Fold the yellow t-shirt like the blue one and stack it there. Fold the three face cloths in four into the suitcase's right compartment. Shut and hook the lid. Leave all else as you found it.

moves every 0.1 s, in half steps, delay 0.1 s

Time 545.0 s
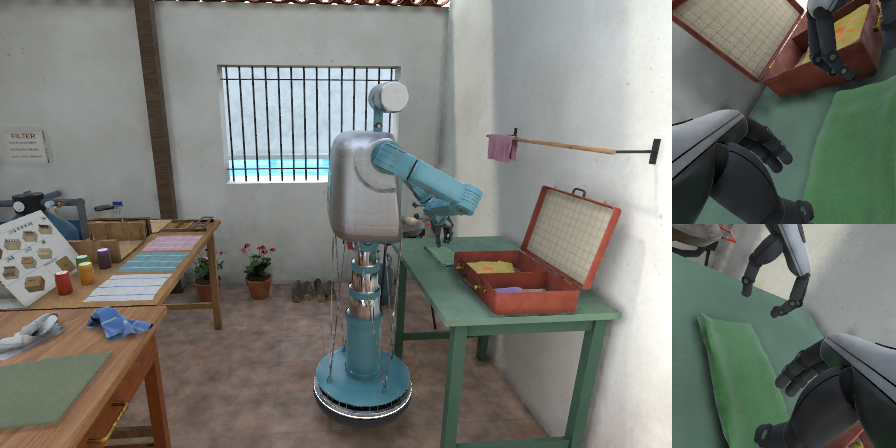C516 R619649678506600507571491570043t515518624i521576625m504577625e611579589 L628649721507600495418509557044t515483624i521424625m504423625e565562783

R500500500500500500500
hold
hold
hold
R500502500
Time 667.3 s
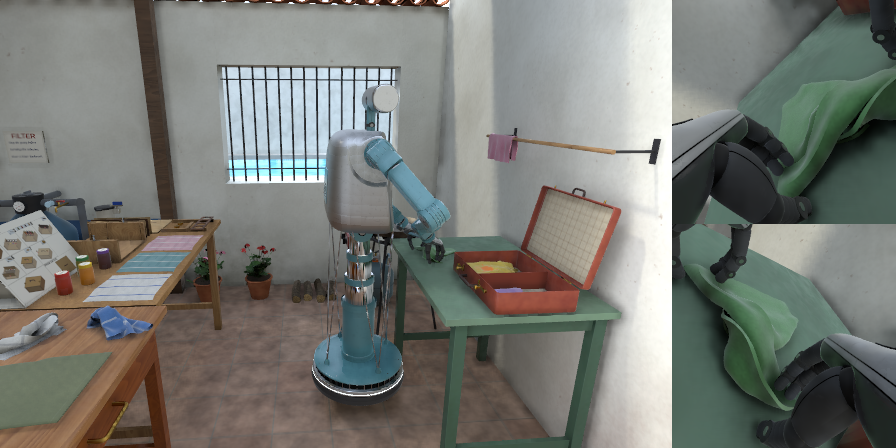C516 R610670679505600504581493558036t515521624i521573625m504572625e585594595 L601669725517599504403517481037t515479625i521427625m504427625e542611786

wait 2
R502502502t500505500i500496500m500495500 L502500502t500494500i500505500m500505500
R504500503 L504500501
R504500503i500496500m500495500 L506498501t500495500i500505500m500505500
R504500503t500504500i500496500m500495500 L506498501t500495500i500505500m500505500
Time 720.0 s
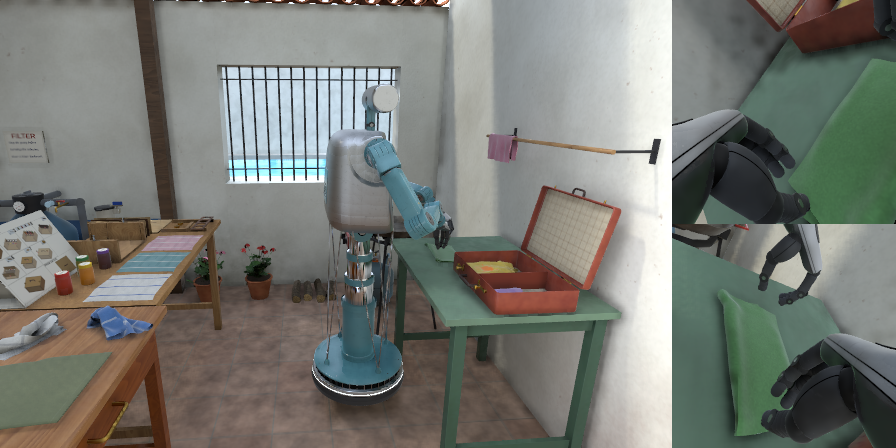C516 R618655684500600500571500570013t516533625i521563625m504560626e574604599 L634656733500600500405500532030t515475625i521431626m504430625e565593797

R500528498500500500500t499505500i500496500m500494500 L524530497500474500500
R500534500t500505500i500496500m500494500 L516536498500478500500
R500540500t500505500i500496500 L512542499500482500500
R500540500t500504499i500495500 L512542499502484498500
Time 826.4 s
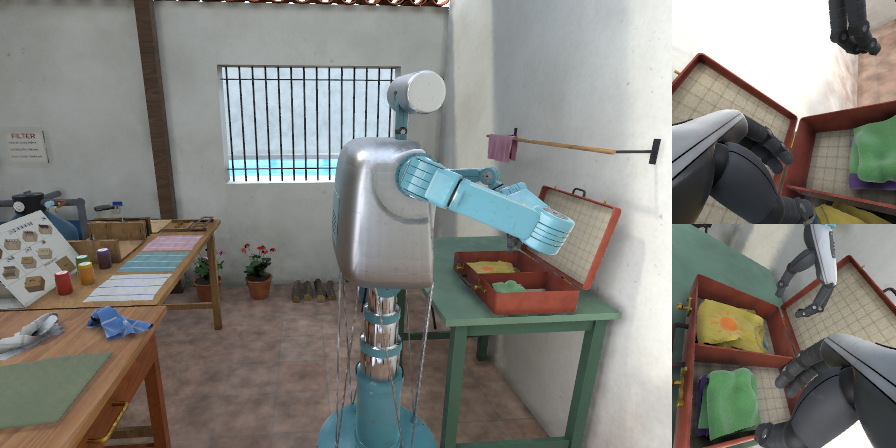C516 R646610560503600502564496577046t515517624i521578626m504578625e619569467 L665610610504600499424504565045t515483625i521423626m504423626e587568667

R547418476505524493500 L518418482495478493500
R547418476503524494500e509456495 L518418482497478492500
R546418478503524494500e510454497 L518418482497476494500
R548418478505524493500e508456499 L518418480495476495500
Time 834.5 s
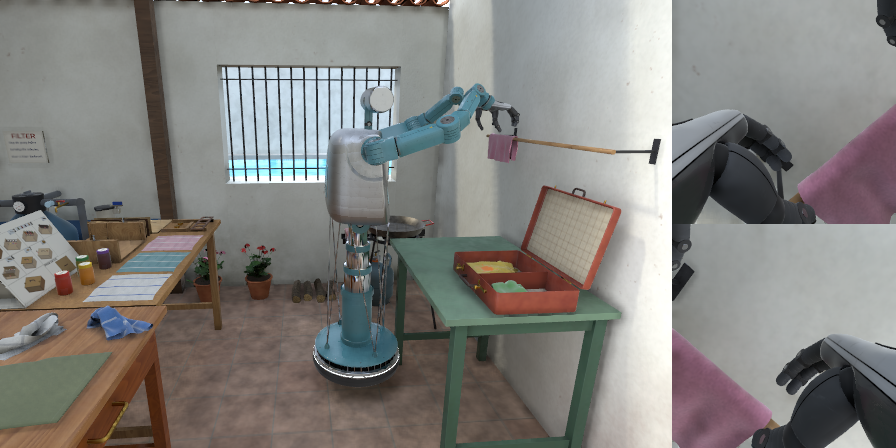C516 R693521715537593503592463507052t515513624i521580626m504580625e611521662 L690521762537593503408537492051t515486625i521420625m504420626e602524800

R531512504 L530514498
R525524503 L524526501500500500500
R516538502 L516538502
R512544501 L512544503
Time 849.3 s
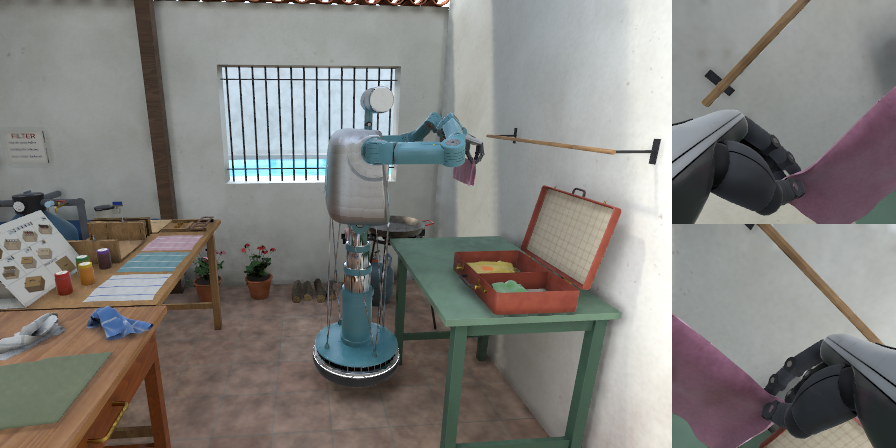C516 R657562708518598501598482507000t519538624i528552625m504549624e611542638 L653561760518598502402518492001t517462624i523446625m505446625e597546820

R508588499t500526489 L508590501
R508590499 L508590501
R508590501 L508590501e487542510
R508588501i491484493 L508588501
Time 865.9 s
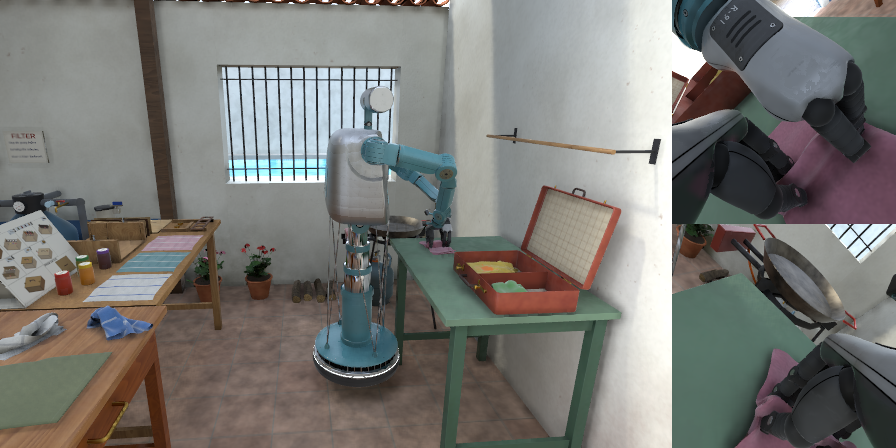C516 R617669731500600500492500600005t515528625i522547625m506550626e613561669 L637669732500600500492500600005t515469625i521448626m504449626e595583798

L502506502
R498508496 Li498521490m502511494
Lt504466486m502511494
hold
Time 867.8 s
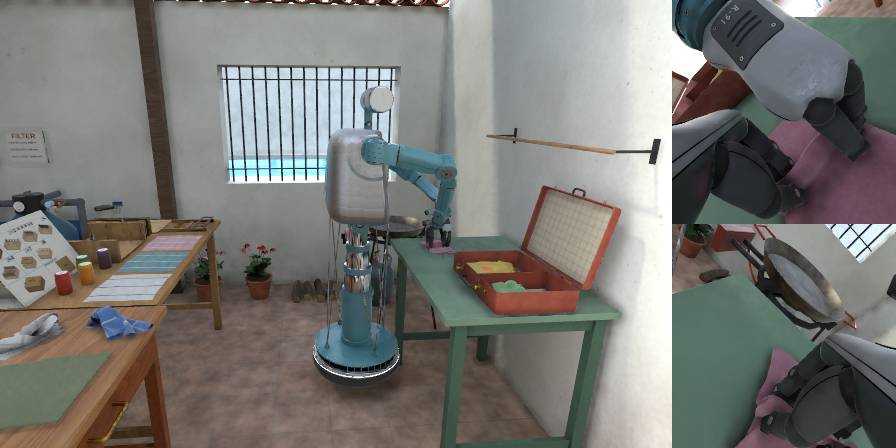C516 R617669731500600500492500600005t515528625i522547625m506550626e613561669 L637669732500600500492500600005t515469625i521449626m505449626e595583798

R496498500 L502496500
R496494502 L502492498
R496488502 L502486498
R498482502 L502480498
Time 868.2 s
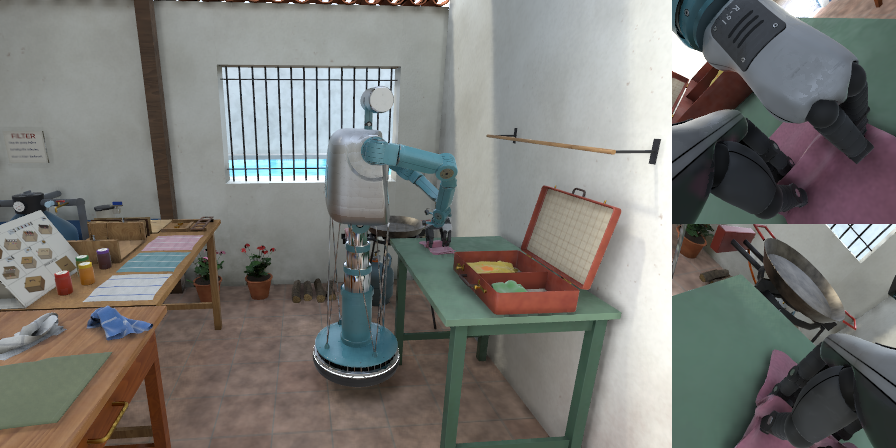C516 R617668731500600499492501600005t515528625i522547625m506550626e613561669 L637668732500600500492500600005t515469625i521449626m505449626e595582799

R498478502 L502476498
R499474504 L501474496
R499470504 L501470496
R500466502 L502466498
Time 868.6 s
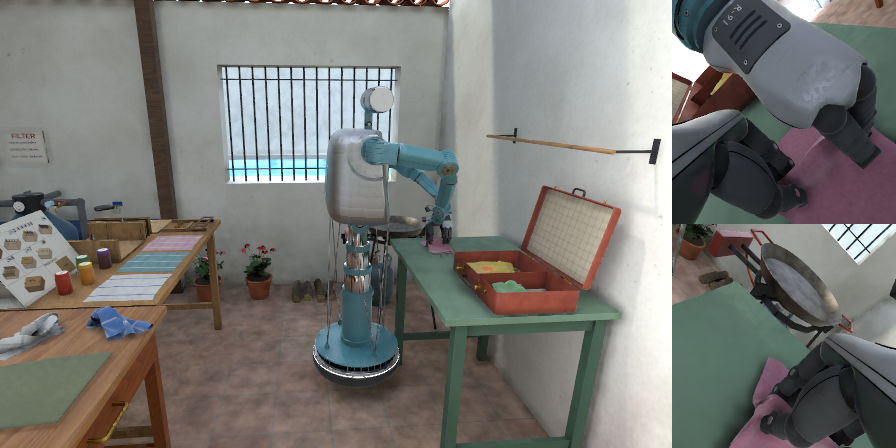C516 R617664732500600499492500600005t515528625i522547625m506550626e614556669 L637664731501600500491500600005t515469625i521449626m505449626e596579800

R500464500 L500464500
R498462500 L500462500
R498460500 L500460500e510466513
R500458500 L500458500e511464511
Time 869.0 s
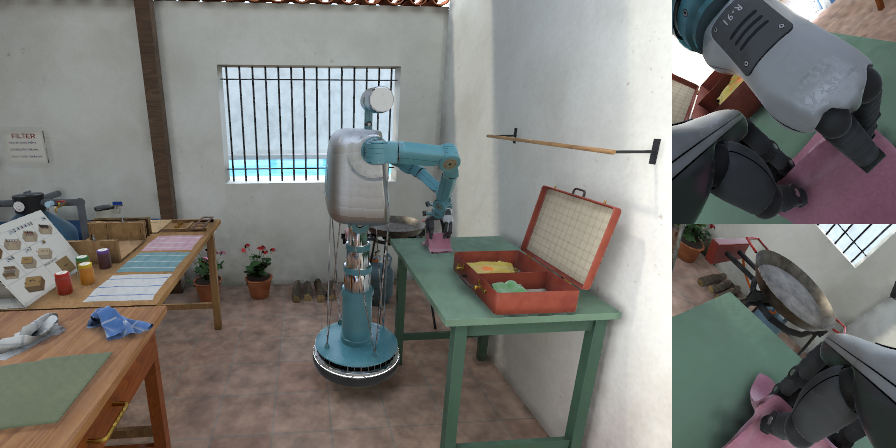C516 R617656732500600500492500600005t515528625i522547625m506550626e615549668 L637656731501600500491500600005t515469625i521449626m505449626e598573804

R500458500 L502456500
R500460500 L502460500
R500464500 L500462500
R500470500 L500470500
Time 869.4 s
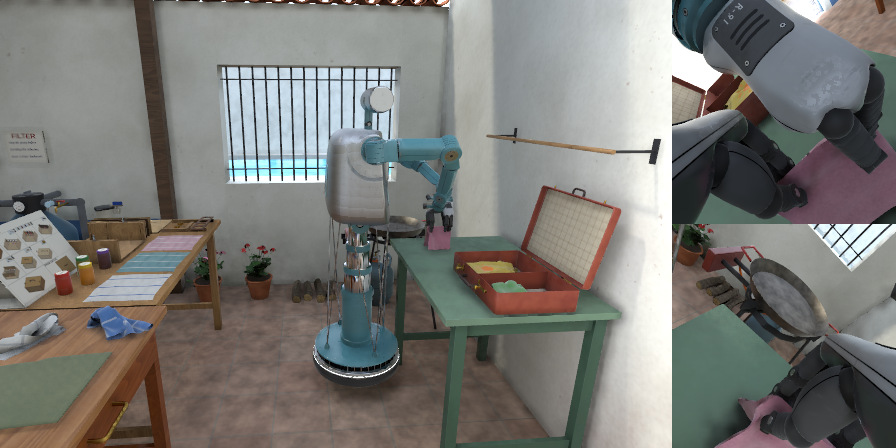C516 R617647732500600500492500600005t515528625i522548625m506550626e615541668 L637647731501600500491500600005t515469625i521449626m505449626e600566806

R500478500 L500478500
hold
L502496500
R500500500
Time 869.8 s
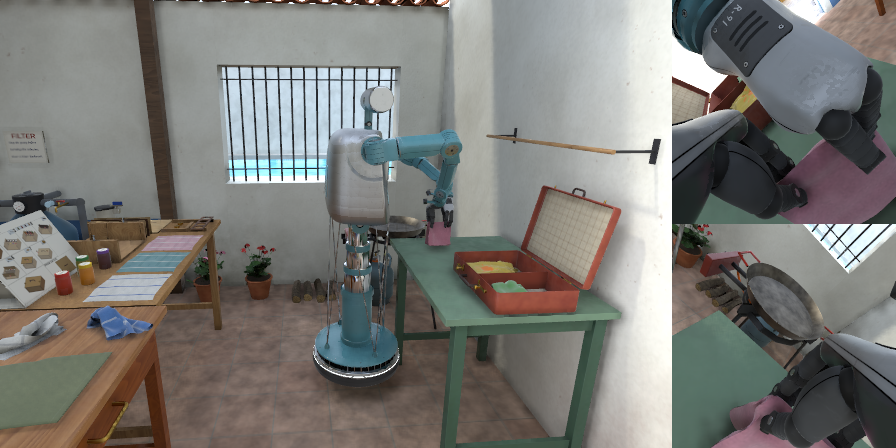C516 R617642732500600499492501600005t515528625i522548625m506550626e614536668 L637642731501600500491500600005t515469625i521449626m505449626e600563808

hold
hold
R498500500
hold
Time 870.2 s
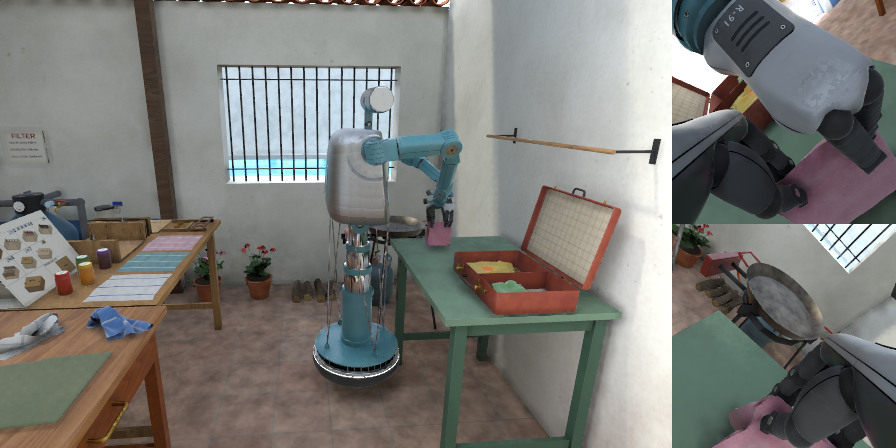C516 R617642732500600499492501600005t515528625i522548625m506550626e614536668 L637642731500600500491500600005t515469625i521449626m505449626e600563808

L500500500
R510486499e499492494 L510486499
R524468497e497476490 L524468497
R534456496 L534456496
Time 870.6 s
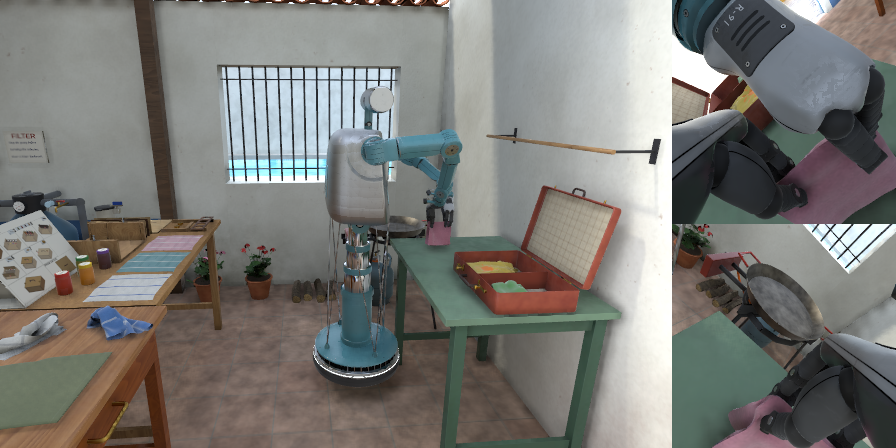C516 R617641732500600500492500600005t515528625i522548625m506550626e614536667 L637641731500600500491500600005t515469625i521449626m505449626e600563807

R536452496 L536452496
R534452496e493464493 L536454498
R536452498 L536454498
R536454496 L536454496
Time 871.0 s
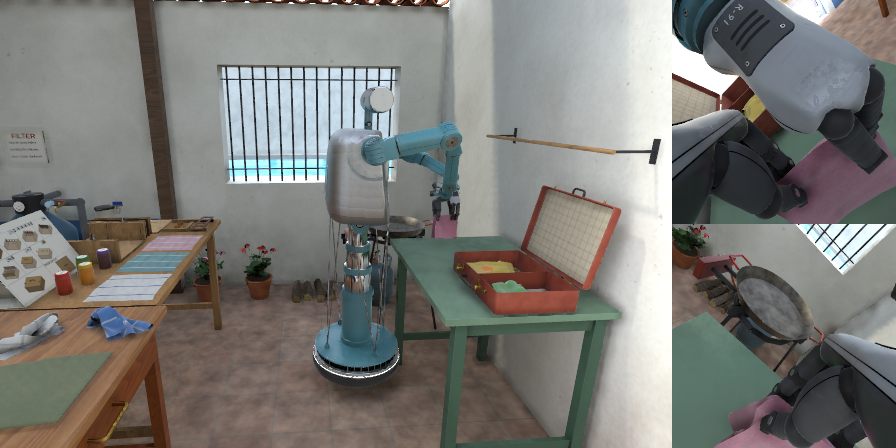C516 R625632731500600500492500600005t515528625i522548625m506550626e613528666 L645632730500600500492500600005t515469625i521449626m505449626e602559805

R534454496e493474493 L534454496
R534452498502498500500 L534454496498500500500e509478479
R536454498 L534454496
R526466497e495484491 L526466497
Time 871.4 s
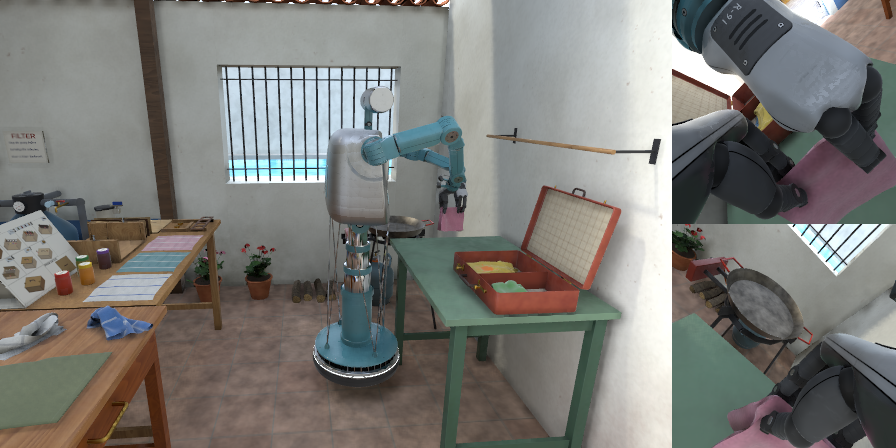C516 R632622731500600500491500600005t515528625i522548625m506550626e612522665 L652622729500600500492500600005t515469625i521449626m505449626e603556801

Re499498494
R502498500
hold
hold
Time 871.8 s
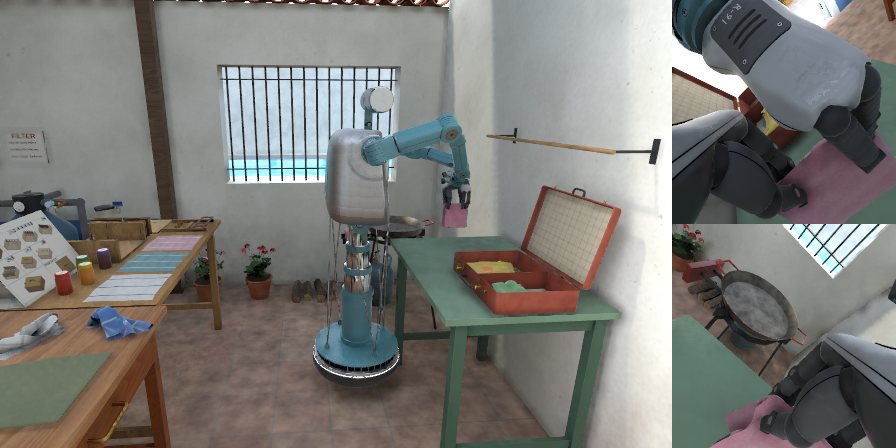C516 R635617730500600500491500600005t515528625i522548625m506550626e611521664 L655618728500600499492501600005t515469625i521449626m505449626e604554799

hold
B500496500
B500490500
B500483500
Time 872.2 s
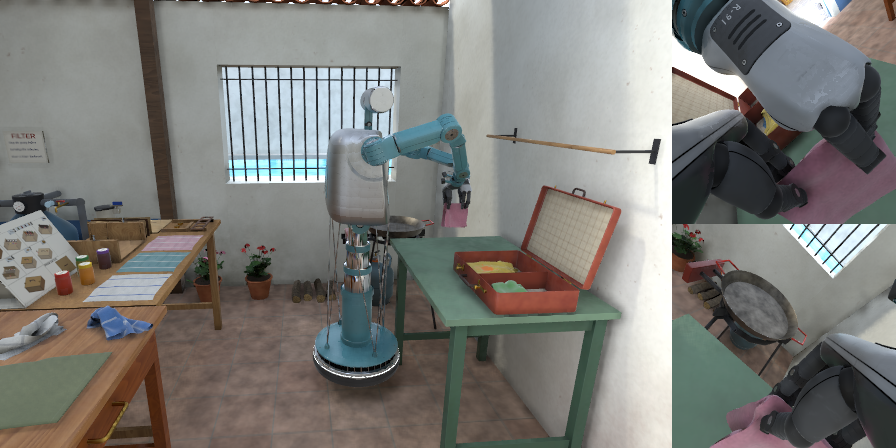C516 R635617730500600500491500600005t515528625i522548625m506550626e611520663 L655618728500600499492501600005t515469625i521449626m505449626e604554799

B500476500
B500470500
B499465501
B499459501
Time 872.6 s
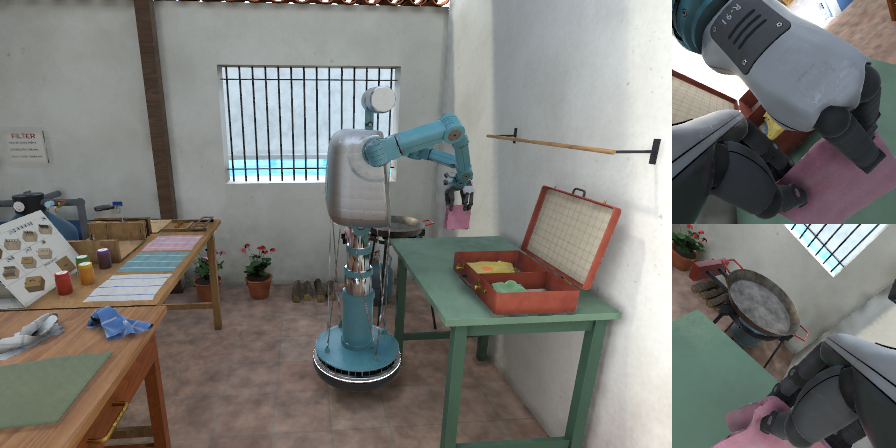C516 R636617720500600500491500600005t515528625i522548625m506550626e612520654 L656618718500600499492501600005t515469625i521449626m505449626e605554789

B500454500
B500449500
B499444500
B499440501
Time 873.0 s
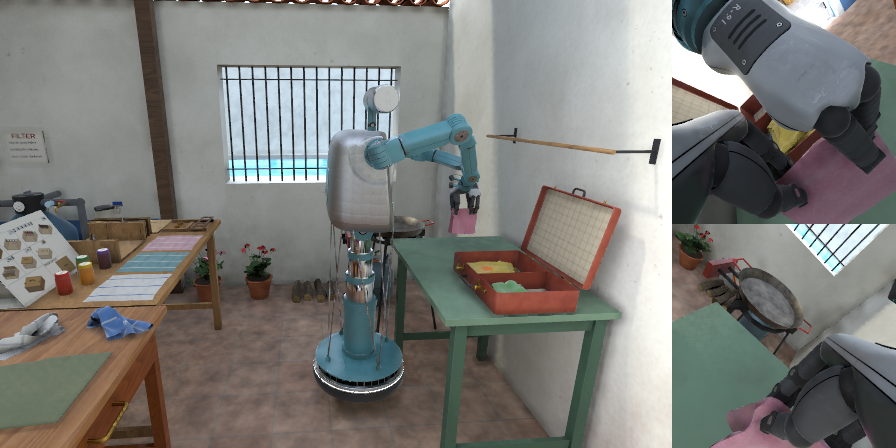C516 R637617700500600500491500600005t515528625i522548625m506550626e613520634 L657618699500600499491501600005t515469625i521449626m505449626e606554769

B499437501
B500434500
B500432500
B499430501
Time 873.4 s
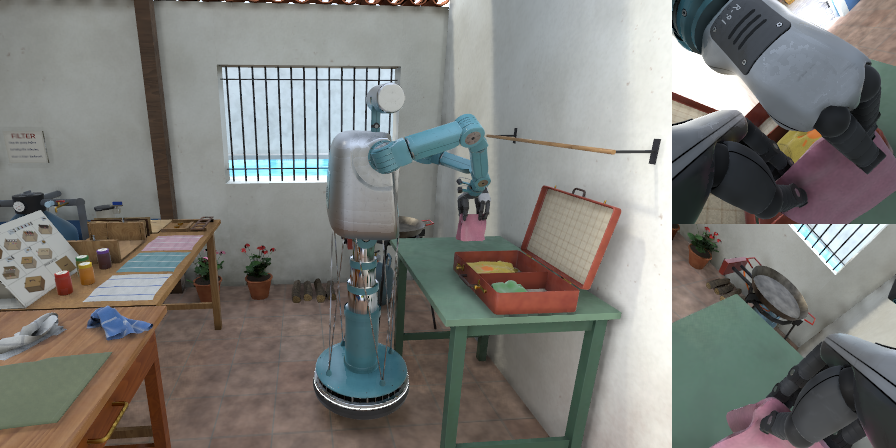C516 R639617673500600500491500600005t515528625i522548625m506550626e615520606 L659618671500600499491501600005t515469625i521449626m505449626e608554741

B499429501
B499428500
B499429500
B499429501
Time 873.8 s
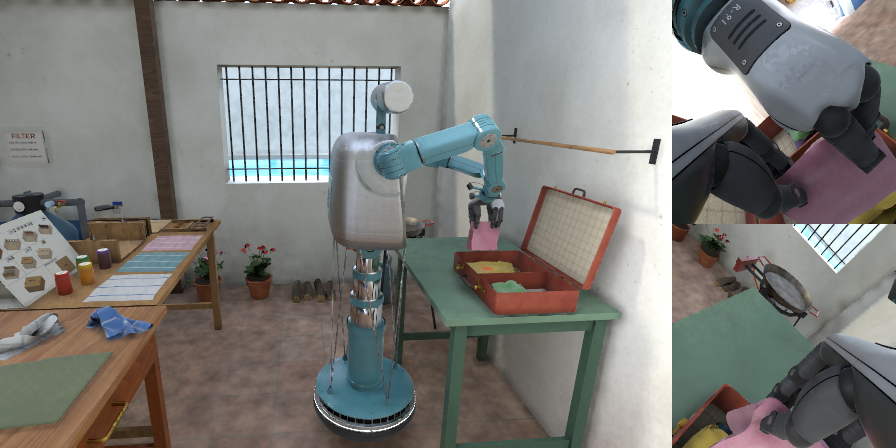C516 R641617641500600500491500600005t515528625i522548625m506550626e617520575 L661618640500600499491501600005t515469625i521449626m505449626e610554710

B500430501
B500432500
B499435500
B499438501
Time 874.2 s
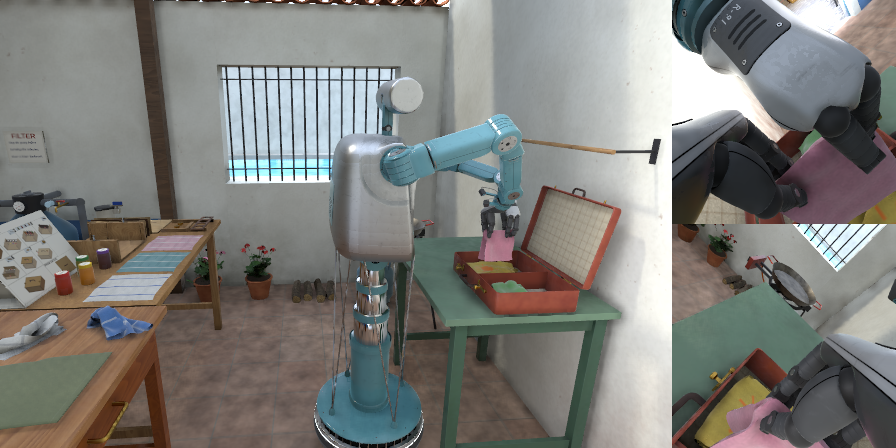C516 R643617610500600500491499600005t515528625i522548625m506550626e619520544 L663618609500600500491501600005t515469625i521449626m505449626e612554679

B500442501
B500446500
B499450500
B499455500
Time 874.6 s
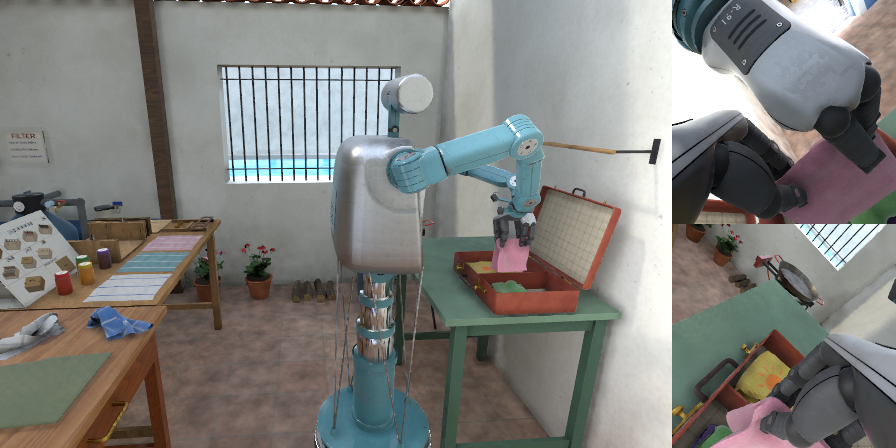C516 R645617585500600501490499600005t515528625i522548625m506550626e621520518 L665618583500600500491500600005t515469625i521449626m505449626e613554653

B500460501
B500466501
B500472500
B500479500
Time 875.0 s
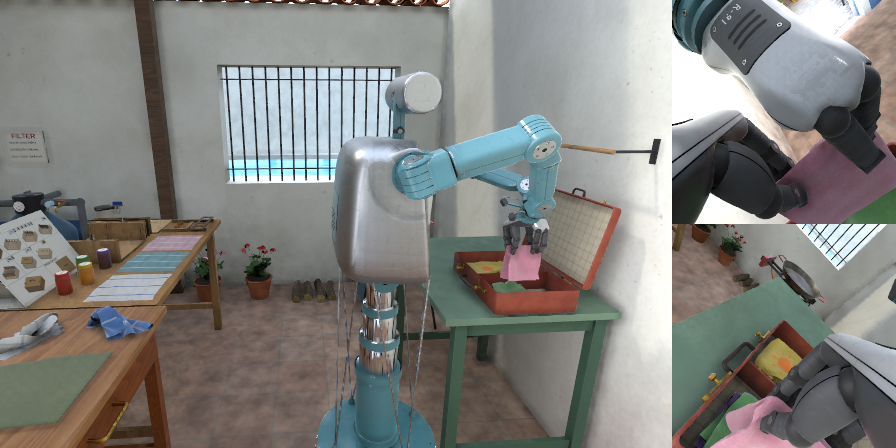C516 R646617567500600501490499600005t515528625i522548625m506550626e622520500 L666618565500600500491500600005t515469625i521449626m505449626e614554635

B500485500
B499492500
hold
hold
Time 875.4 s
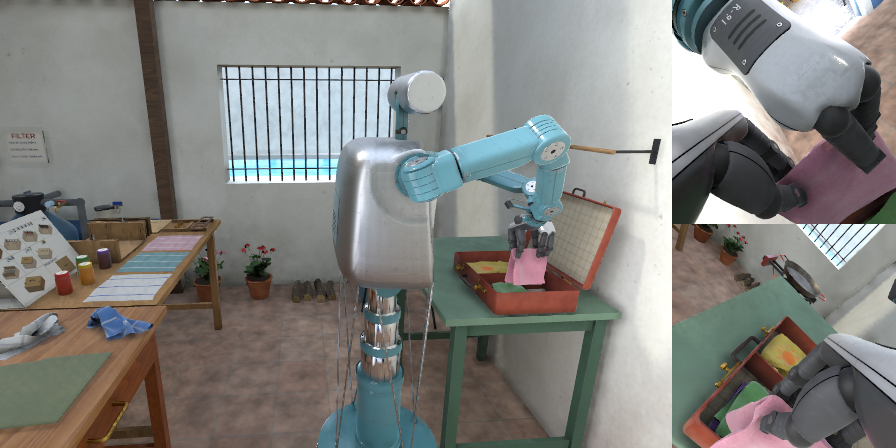C516 R647617559500600501490499600005t515528625i522548625m506550626e623520493 L667618558500600500491500600005t515469625i521449626m505449626e615554628

hold
hold
hold
hold
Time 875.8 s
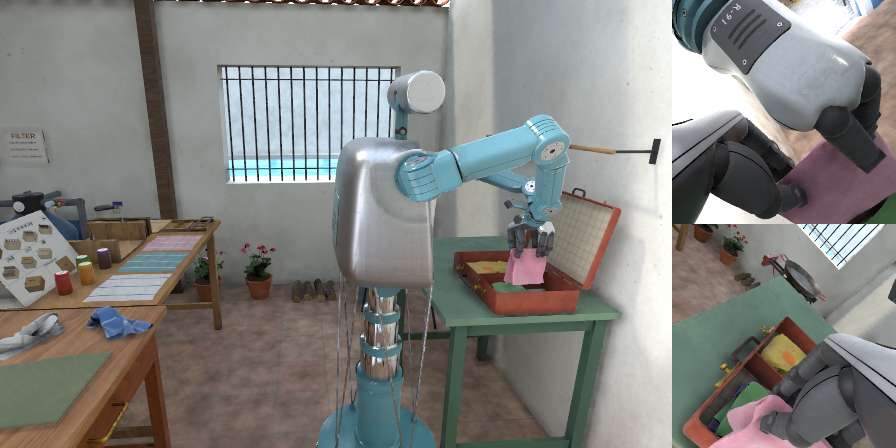C516 R647617560500600500490500600005t515528625i522548625m506550626e623520494 L666618559500600499491501600005t515469625i521449626m505449626e615554629

hold
hold
hold
hold
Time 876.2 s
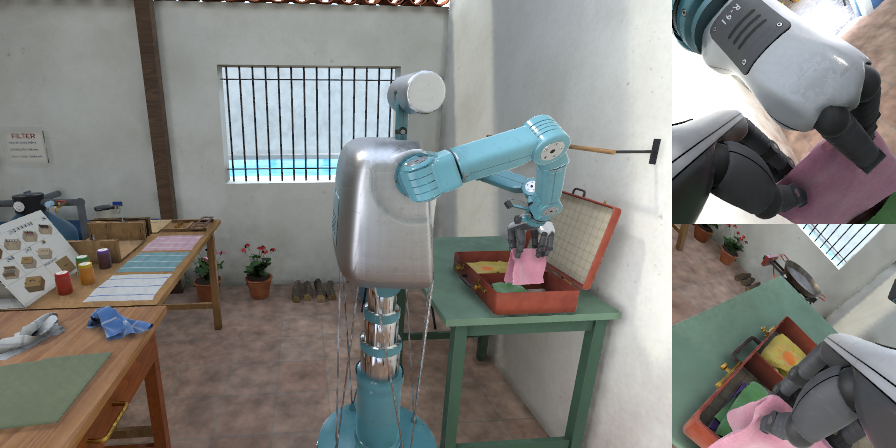C516 R647617560500600500490500600005t515528625i522548625m506550626e623520493 L666618558500600499491501600005t515469625i521449626m505449626e615554628

hold
hold
hold
hold
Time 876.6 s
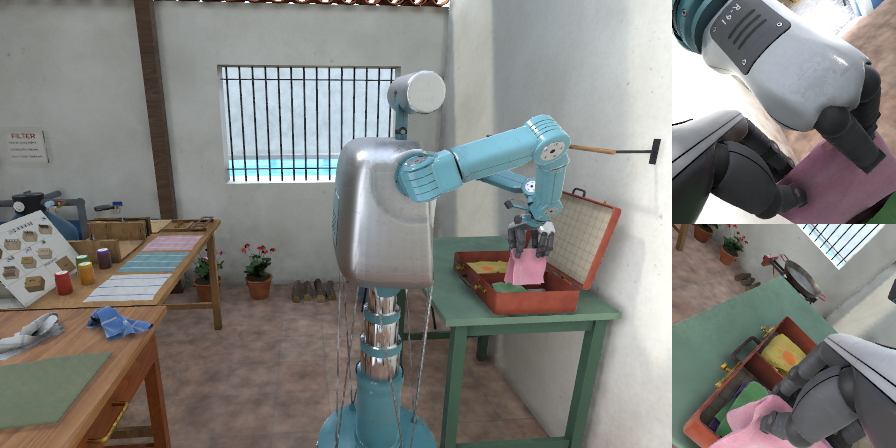C516 R646617560500600500490500600005t515528625i522548625m506550626e623520493 L666618558500600499491501600005t515469625i521449626m505449626e615554628

hold
hold
hold
hold
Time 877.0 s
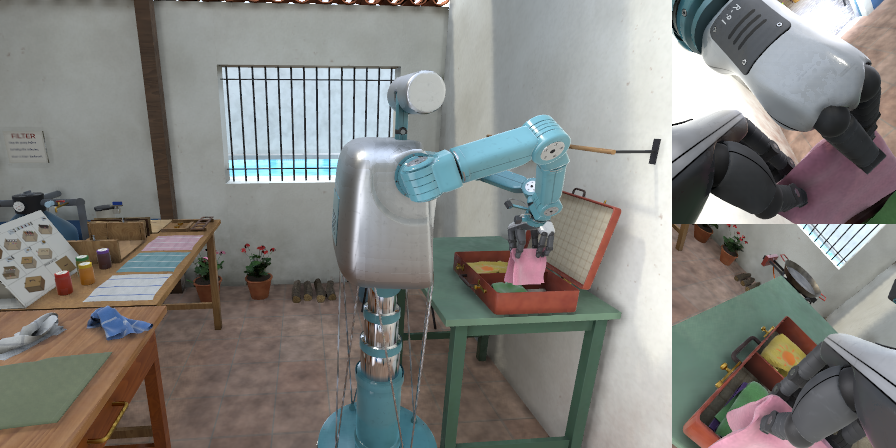C516 R647617560500600500490500600005t515528625i522548625m506550626e623520493 L666618558500600499491501600005t515469625i521449626m505449626e615554628

hold
hold
hold
hold
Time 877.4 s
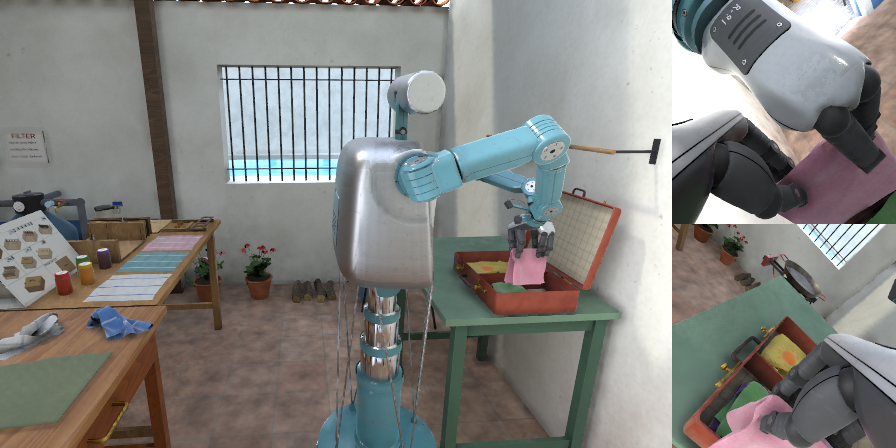C516 R647617560500600500490500600005t515528625i522548625m506550626e623520493 L666618558500600499491501600005t515469625i521449626m505449626e615554628

hold
hold
hold
hold
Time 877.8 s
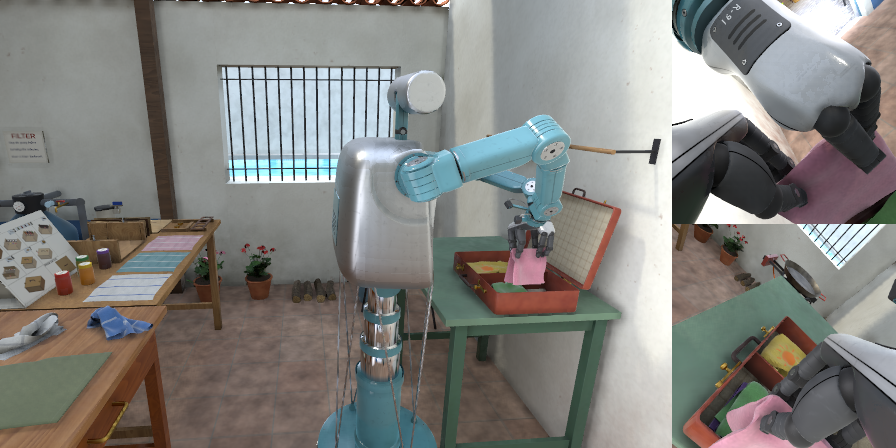C516 R647617560500600500490500600005t515528625i522548625m506550626e623520493 L666618558500600499491501600005t515469625i521449626m505449626e615554628

hold
R502508482 L502506482
R504514463500502500500e506516463 L504514463500502500500
R504518453e504516453 L504518451
